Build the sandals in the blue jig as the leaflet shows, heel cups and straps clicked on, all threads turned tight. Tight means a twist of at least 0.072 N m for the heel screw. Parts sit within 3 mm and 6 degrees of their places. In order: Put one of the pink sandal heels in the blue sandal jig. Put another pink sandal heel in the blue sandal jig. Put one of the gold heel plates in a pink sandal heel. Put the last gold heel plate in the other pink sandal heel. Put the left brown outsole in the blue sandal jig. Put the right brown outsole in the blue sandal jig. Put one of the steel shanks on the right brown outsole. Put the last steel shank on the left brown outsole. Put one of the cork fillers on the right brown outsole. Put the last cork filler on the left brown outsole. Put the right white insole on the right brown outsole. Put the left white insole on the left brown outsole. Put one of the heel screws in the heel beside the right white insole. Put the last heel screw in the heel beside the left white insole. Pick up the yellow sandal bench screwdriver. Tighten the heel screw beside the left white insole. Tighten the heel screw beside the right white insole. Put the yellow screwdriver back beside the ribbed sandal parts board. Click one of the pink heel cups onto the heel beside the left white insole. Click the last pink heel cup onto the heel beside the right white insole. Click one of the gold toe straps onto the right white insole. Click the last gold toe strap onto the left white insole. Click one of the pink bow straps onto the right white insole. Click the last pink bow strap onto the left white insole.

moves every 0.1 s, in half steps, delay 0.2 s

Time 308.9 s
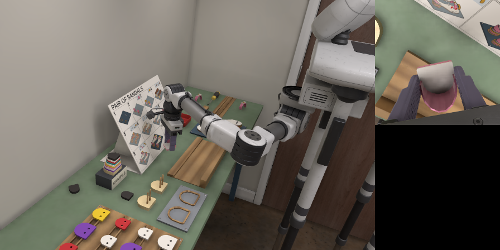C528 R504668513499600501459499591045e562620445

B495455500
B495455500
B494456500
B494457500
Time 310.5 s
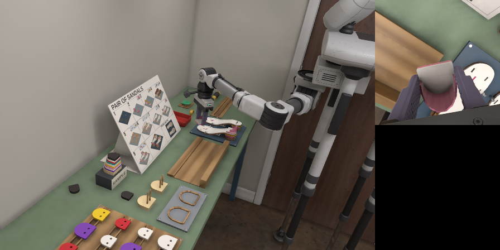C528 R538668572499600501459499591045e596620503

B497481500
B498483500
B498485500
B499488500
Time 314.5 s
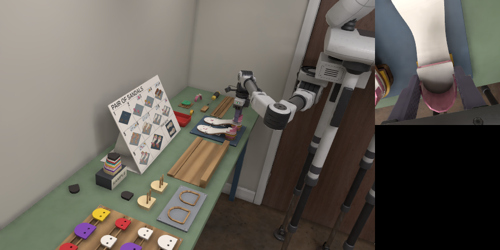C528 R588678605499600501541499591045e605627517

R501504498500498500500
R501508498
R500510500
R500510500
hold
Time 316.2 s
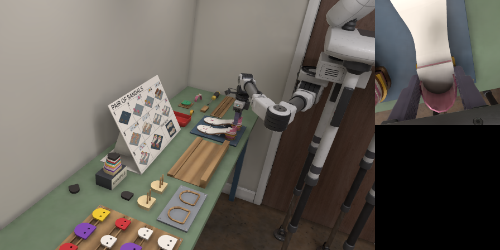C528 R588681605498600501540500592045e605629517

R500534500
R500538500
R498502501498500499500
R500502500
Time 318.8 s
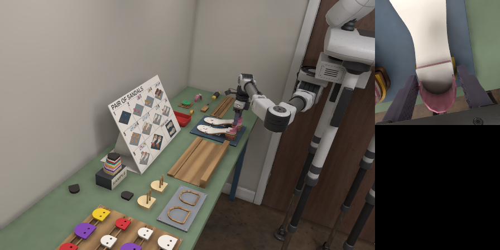C528 R588681605498600501540500592054e605629517

R475442513500498500500e478464516
R444458533500496500500e456470535
R421478547500494500500
R412494551500492500500
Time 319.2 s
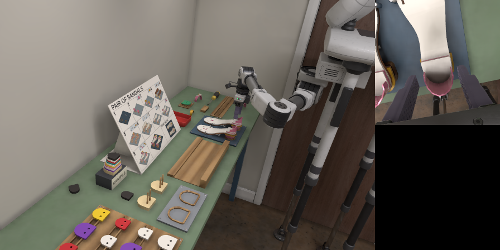C528 R586671606498600501539500592054e603624518

R412502551500492500500e449490560
R411502553500494500500e449492564
R409502552500494500500e453494567
R409502552499494502500e457492567
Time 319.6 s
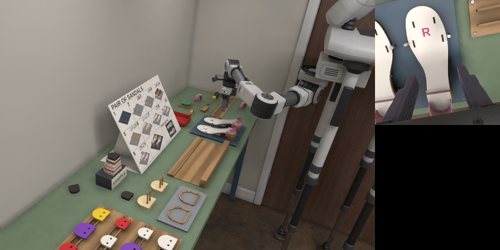C528 R568668617498600501535500594054e592621530

R409504552499494502500e461494568
R409500552499494502500
R412508551499492502500
R414522550499492502500
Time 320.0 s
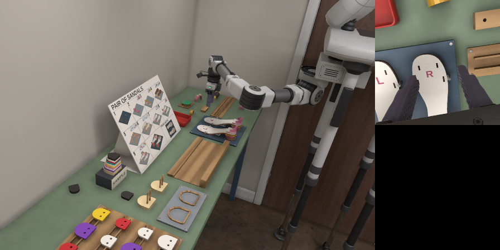C528 R549668628499600501531500595054e582620545

R432540540500494500500e478516560
R455558526e487520538
R478560512
R493546504
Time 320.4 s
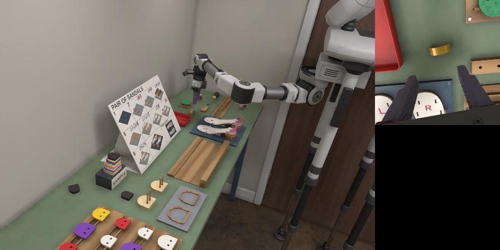C528 R532672638500600500526500597054e576622560

R498524499
R501510498
hold
R500502500
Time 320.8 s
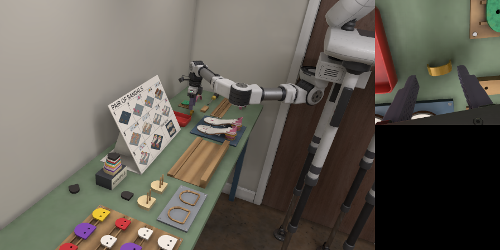C528 R529681640499600500525500597054e575626562

hold
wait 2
R501512502500502500497
R505522504
R505532504
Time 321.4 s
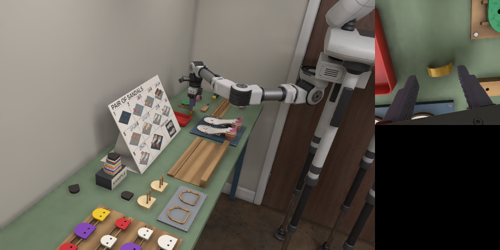C528 R529682640499600501525500597054e575626562

R502536501
R500530500
R500520500
R500510500
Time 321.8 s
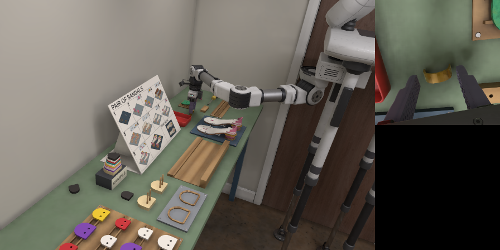C528 R530688640499600500526500596051e575630562

hold
hold
hold
R500498500499500502481
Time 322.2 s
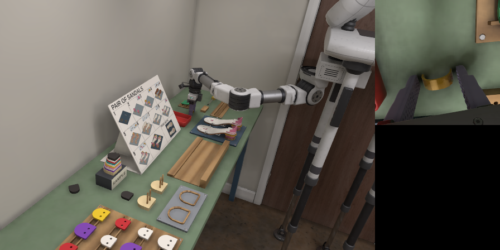C528 R530691640499600501526500597051e575631562

hold
R500500500
hold
hold
hold
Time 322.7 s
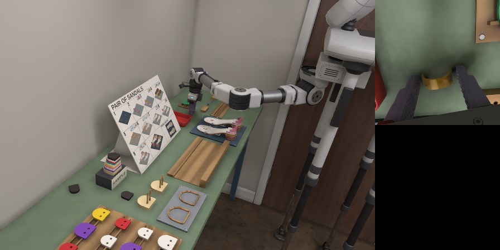C528 R530691640498600500526500597051e575631562

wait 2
R500494500501500498490
R500484500e501486496
R500462500e498472499
R500436500
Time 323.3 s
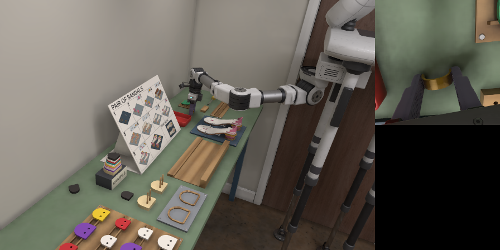C528 R530690640499600500526500597039e575631562

R503416497
R509404492
R528420475500504500500e513458464
R556454452500510500500
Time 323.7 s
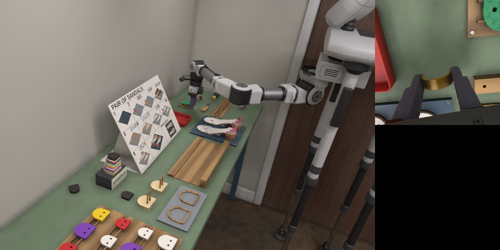C528 R530678640499600501526500596039e575624562

R574484434500514500500
R579496430501514498500
R573516436501512498500e540512422
R561544449501510498500e535522438
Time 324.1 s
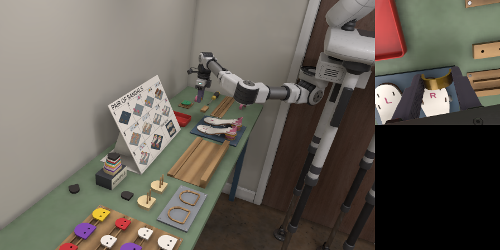C528 R540667631498600501532500595039e579619550

R539564466
R517568486
R505558497
R502540501500502500500
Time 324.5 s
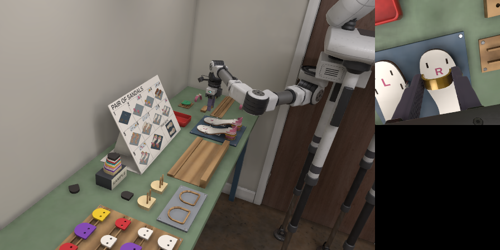C528 R553674620498600501538500592039e587624537

R500522500
R500510500
R498504499
hold
